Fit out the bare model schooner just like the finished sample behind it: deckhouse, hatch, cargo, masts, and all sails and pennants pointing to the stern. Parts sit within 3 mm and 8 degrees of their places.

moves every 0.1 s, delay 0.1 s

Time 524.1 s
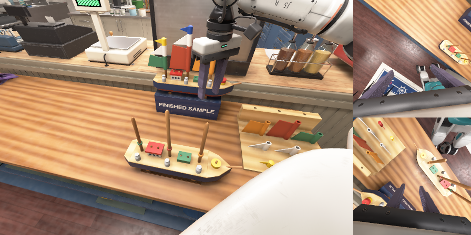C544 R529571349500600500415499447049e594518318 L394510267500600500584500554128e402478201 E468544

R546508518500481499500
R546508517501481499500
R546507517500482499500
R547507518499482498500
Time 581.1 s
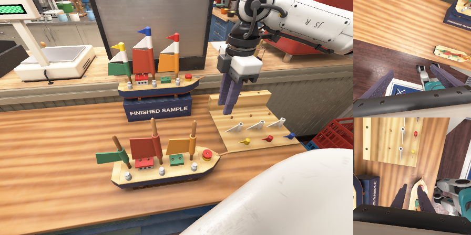C544 R540578337501600499514499401036e605526311 L394510267500600500584500554128e402478201 E468544

R533535526501500499500
R533536526
R533536526
R533536526
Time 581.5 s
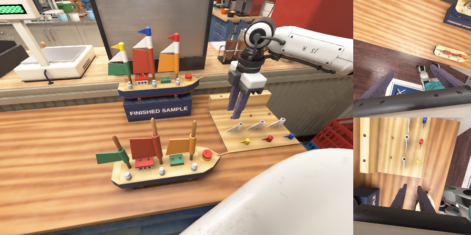C544 R554594349502600500515499401036e612533305 L394510267500600500584500554128e402478201 E468544

R532536526501500499500
R532537526
R530535524
R527533521
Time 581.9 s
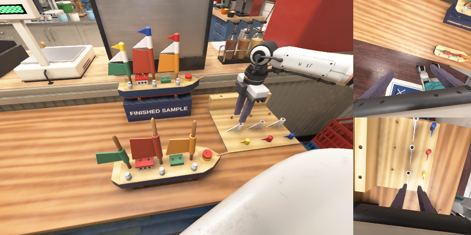C544 R570612361503600500515499401036e614536302 L394510267500600500584500554128e402478201 E468544

R519527516
R510519510
R504510505
R501504502
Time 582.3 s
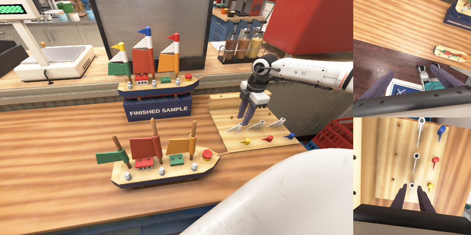C544 R576621366503600500515500401036e613537304 L394510267500600500584500554128e402478201 E468544

hold
hold
R500499500500499500500
hold
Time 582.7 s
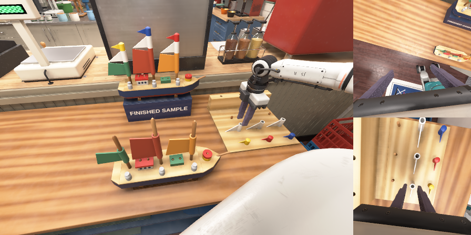C544 R576621366503600500515500401036e613537304 L394510267500600500584500554128e402478201 E468544

hold
R500504500
R500508499
R500514499
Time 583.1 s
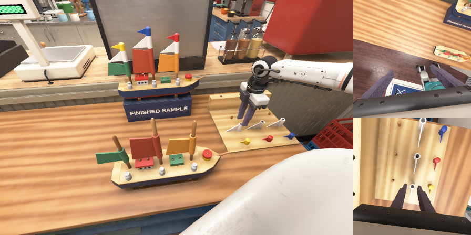C544 R576622366503600500515500401036e613537304 L394510267500600500584500554128e402478201 E468544

R500518500
R501520500
R501519500
R501515500
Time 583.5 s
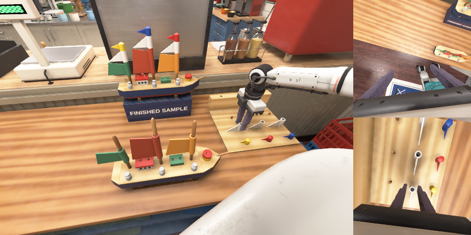C544 R577630366503600500515499401036e612538305 L394510267500600500584500554128e402478201 E468544

R500511500
hold
hold
hold
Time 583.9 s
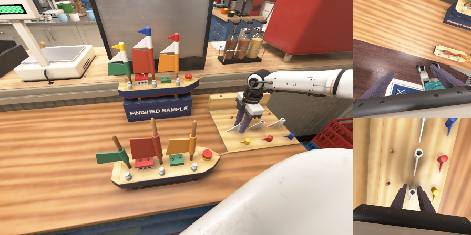C544 R577633366503600500516500401036e611538306 L394510267500600500584500554128e402478201 E468544

R500500500500500500464
hold
hold
hold
hold
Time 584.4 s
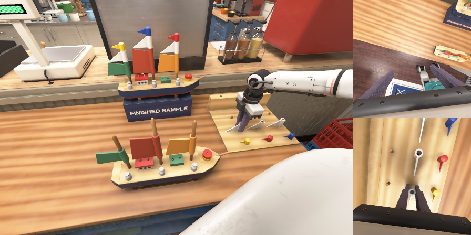C544 R576633366503600500516500401020e611538306 L394510267500600500584500554128e402478201 E468544

hold
R500497500
R500491500
R499480500
R496467499
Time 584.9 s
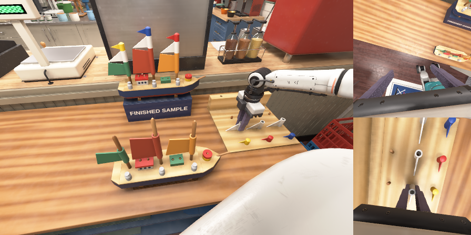C544 R577631365503600500515500401020e612538306 L394510267500600500584500554128e402478201 E468544

R486460498
R473460496
R461466494
R454474492
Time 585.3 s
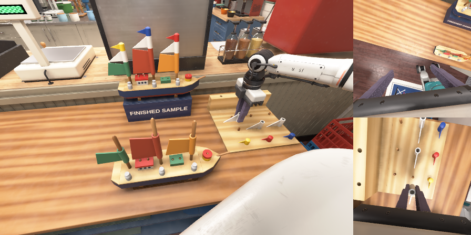C544 R568614364503600501515500401020e612537305 L394510267500600500584500554128e402478201 E468544

R450479492
R449481492e475488522
R448482492
R448481491
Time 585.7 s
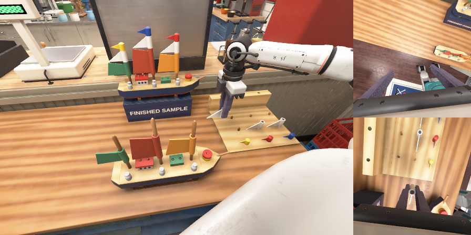C544 R543604360504600500515500401020e601532315 L394510267500600500584500554128e402478201 E468544

R449482488
R450482487
R451482485
R451481482e467486514
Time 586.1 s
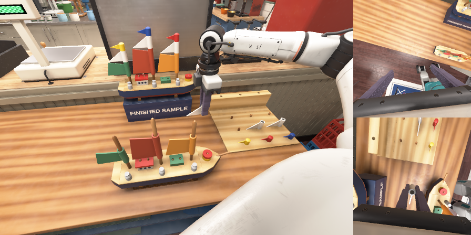C544 R521596355504600500515500401020e587528323 L394510267500600500584500554128e402478201 E468544

R452481479499500501500e466485512
R453481477e465486510
R455481475
R456481473
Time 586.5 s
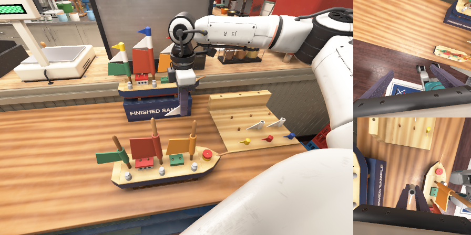C544 R503588346503600500515499401020e576522327 L394510267500600500584500554128e402478201 E468544

R458481470
R459482468
R460482467
R461482465e463483496
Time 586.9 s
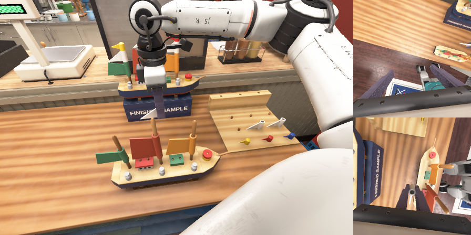C544 R485580333503600500515499401020e560517329 L394510267500600500584500554128e402478201 E468544

R462481465
R462482465499501501500
R463484466
R466487469
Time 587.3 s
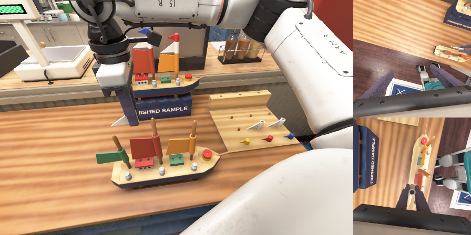C544 R468572317503600499515499401020e543510327 L394510267500600500584500554128e402478201 E468544

R474493476
R484499485
R492502493
R497502497
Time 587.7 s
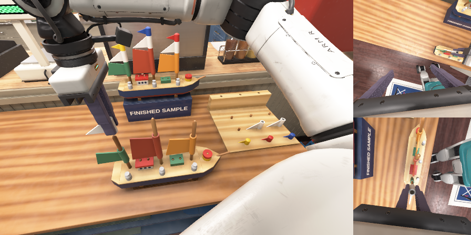C544 R458570308503600499514499401020e531508323 L394510267500600500584500554128e402478201 E468544

R499501499
hold
hold
R500504501
R499508501501499499500
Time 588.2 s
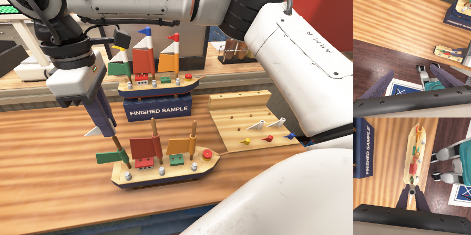C544 R458570308502600499515499401020e530508323 L394510267500600500584500554128e402478201 E468544

R500510500
R500511499500500500500
R501514500
R502517501500500501500
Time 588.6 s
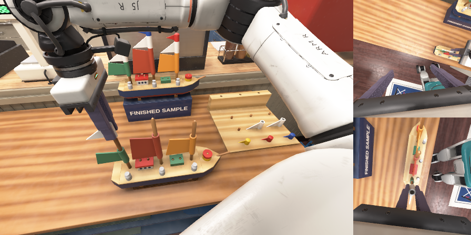C544 R458575308503600499515499401020e529511323 L394510267500600500584500554128e402478201 E468544

R502519501500500501500
R502520500500500501500
R502520500500500501500
R502520500499500502500
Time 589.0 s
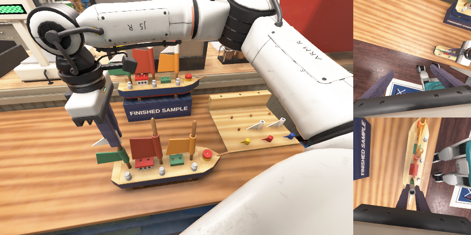C544 R458583308502600500515499401020e531515325 L394510267500600500584500554128e402478201 E468544

R501515501
R501510500
R500505500
hold
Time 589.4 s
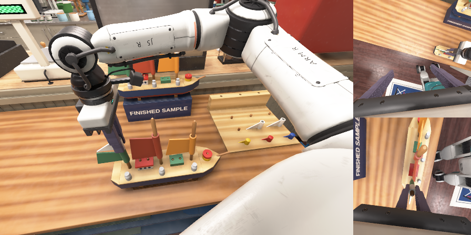C544 R459589308500600499515499401020e532517326 L394510267500600500584500554128e402478201 E468544

hold
hold
R500501500500500500513
hold
hold
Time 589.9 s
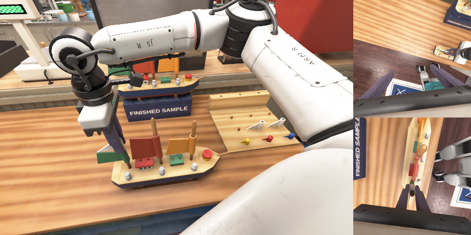C544 R459589308500600499515499401020e532517326 L394510267500600500584500554128e402478201 E468544

hold
hold
hold
R500496500
R500491500e500492498
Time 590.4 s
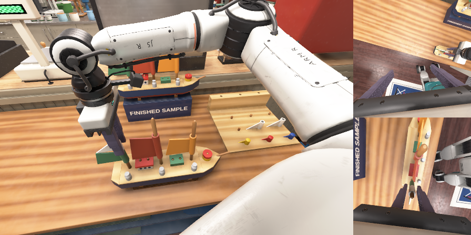C544 R459589308500600499515499401033e532517326 L394510267500600500584500554128e402478201 E468544

R500480501
R500467500
R500457501500500500503
R502451502
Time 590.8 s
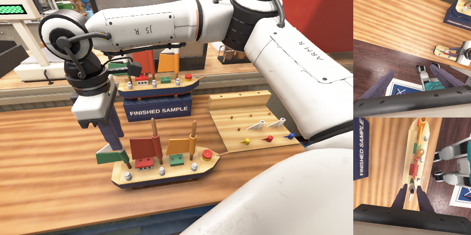C544 R459581308500600499515499401033e532513325 L394510267500600500584500554128e402478201 E468544

R508453509500500499500
R517463519
R525480530
R531500538
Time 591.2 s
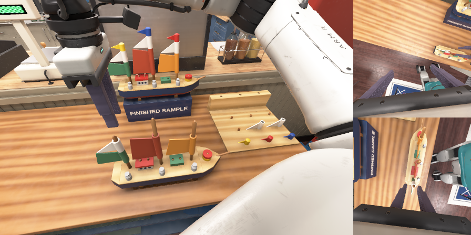C544 R464560314500600499515499401036e539506324 L394510267500600500584500554128e402478201 E468544

R534513541
R535518541501500499500e533511507
R534519540
R534519540
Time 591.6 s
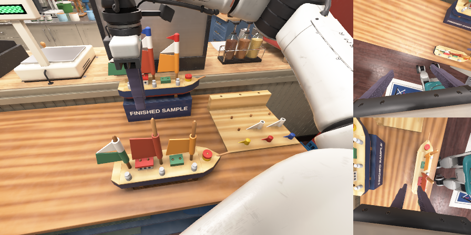C544 R479565332501600499515499401036e554511327 L394510267500600500584500554128e402478201 E468544

R534520540
R535519539
R537519537
R538520535
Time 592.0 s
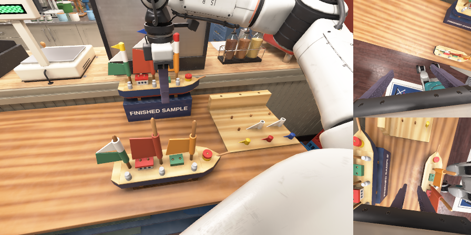C544 R494574349501600499515499401036e566518328 L394510267500600500584500554128e402478201 E468544

R540521533500500499500e525510497
R543520530
R545520526501500499500
R546521523
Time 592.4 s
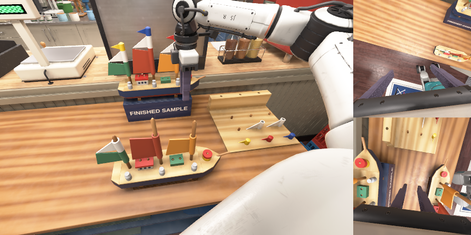C544 R512583363502600499515499401036e578523327 L394510267500600500584500554128e402478201 E468544

R548521519
R549521516
R550520512
R551520509
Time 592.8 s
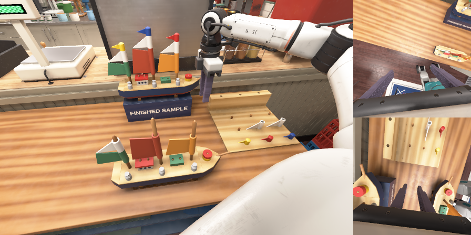C544 R531591370502600499515499401036e588527323 L394510267500600500584500554128e402478201 E468544

R552520505
R552520502
R552519500
R552518498501500499500
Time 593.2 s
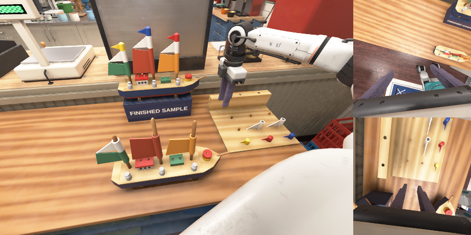C544 R553600373502600500515499401036e601532316 L394510267500600500584500554128e402478201 E468544

R553519497
R552519497
R552519496
R552519496
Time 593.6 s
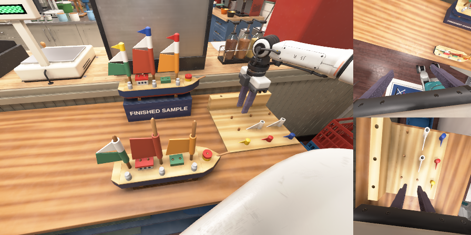C544 R579609372502600500515500401036e613537304 L394510267500600500584500554128e402478201 E468544

R550519497
R544519497500500499500
R533517498
R520514499
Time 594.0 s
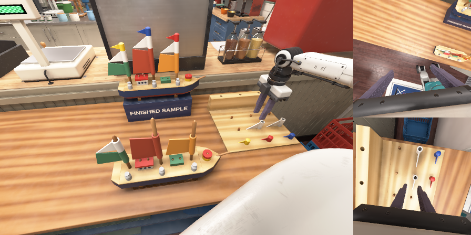C544 R600618370503600500515500401036e617538298 L394510267500600500584500554128e402478201 E468544

R509509499
R503504500
hold
hold
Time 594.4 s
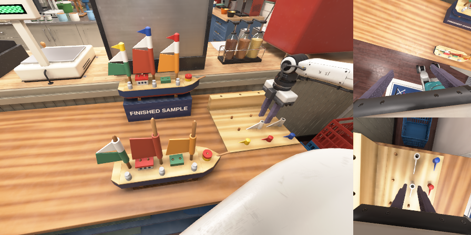C544 R604621370503600500515500401036e618538298 L394510267500600500584500554128e402478201 E468544

hold
R500503499
R500508499
R500514499
R500518500
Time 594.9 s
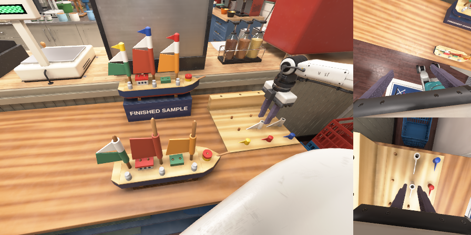C544 R603623370503600500515500401036e617538298 L394510267500600500584500554128e402478201 E468544

R501520500
R501519500
R501515500
R500510500
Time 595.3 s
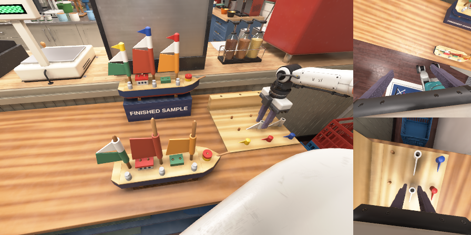C544 R604632369503600500515500401036e616539300 L394510267500600500584500554128e402478201 E468544

R500505500
hold
R500500500
R500500500500500500464
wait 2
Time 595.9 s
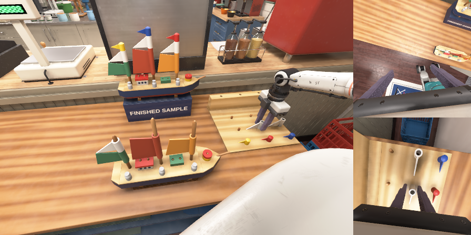C544 R604634370503600500515500401036e616539301 L394510267500600500584500554128e402478201 E468544

hold
hold
hold
R500499500
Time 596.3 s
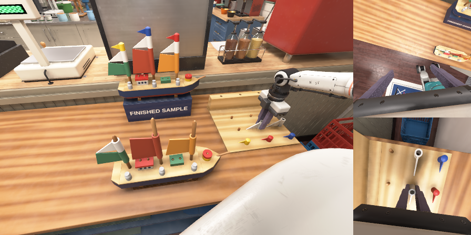C544 R604634370503600500515500401020e615539301 L394510267500600500584500554128e402478201 E468544

R500494500
R500487500
R499475500
R497463499
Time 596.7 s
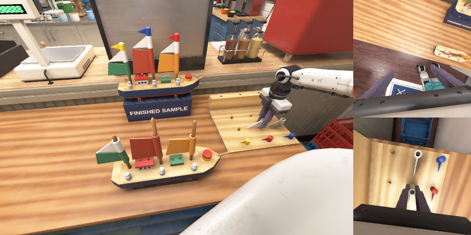C544 R603628370503600501516500401020e617538299 L394510267500600500584500554128e402478201 E468544

R490456498
R481454497
R470458495
R461466494
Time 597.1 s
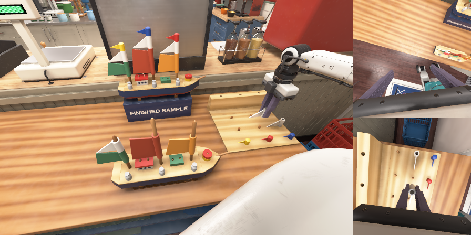C544 R598610369503600501515501401020e618537297 L394510267500600500584500554128e402478201 E468544

R454473493
R451478492
R450480492
R450481492e486492518 Le500500500
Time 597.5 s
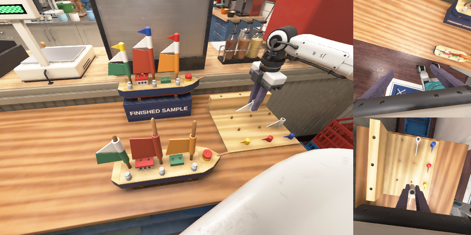C544 R578599365504600501515500401020e616536301 L394510267500600500584500554128e402478201 E468544

R450481490499501501500
R450479489
R452480486
R452480485
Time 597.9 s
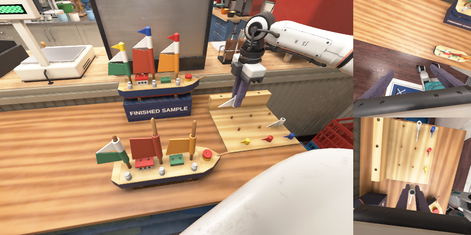C544 R556590361503600500514500401020e609533308 L394510267500600500584500554128e402478201 E468544

R453479483
R454479481e476484517
R455479478
R456480476
